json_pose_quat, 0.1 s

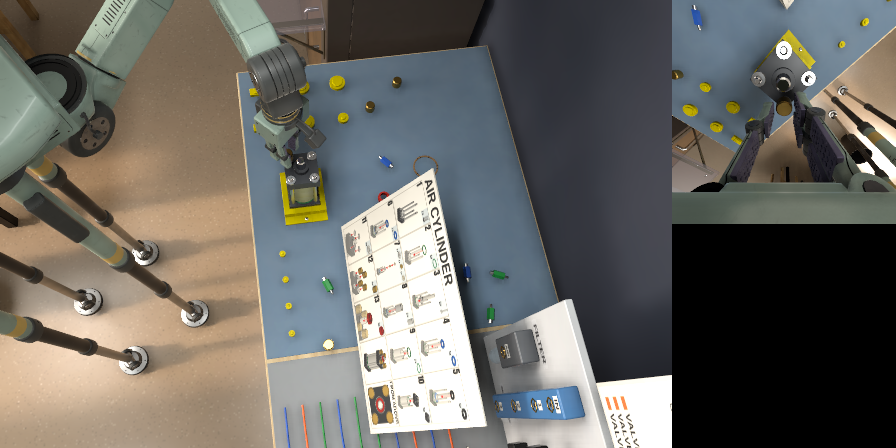R 487 -301 1011, 0 0 -100, -99 -17 0, 25. Base. Camera 224 -694 1938, 24 23 -95, 74 -68 2
{"arm": {"position": [0.487, -0.301, 1.011], "rotation": [0.001, -0.764, 0.645, 0.001], "gripper": 0.025}, "base": [0.000, 0.000, 0.000]}

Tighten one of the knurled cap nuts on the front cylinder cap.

{"arm": {"position": [0.487, -0.301, 1.003], "rotation": [0.000, -0.858, 0.514, 0.001]}}
